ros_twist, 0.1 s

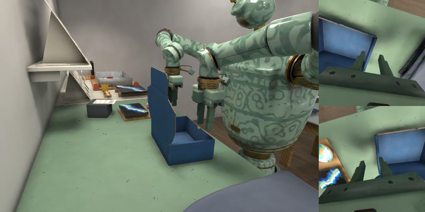R 416 -132 143, -1 1 -100, 0 100 1, 40. L 417 129 142, 0 0 -100, -1 100 0, 40. Base. Camera 781 643 391, -35 -89 -30, -93 36 2

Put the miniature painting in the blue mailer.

right_twist: {linear: {x: 0.000, y: 0.003, z: 0.000}, angular: {x: 0.00, y: 0.00, z: 0.00}}
right_gripper: {position: 0.040}
left_twist: {linear: {x: 0.000, y: 0.003, z: -0.001}, angular: {x: 0.00, y: 0.00, z: 0.00}}
left_gripper: {position: 0.040}
cmd_vel: {linear: {x: 0.000, y: -0.062}, angular: {z: 0.00}}
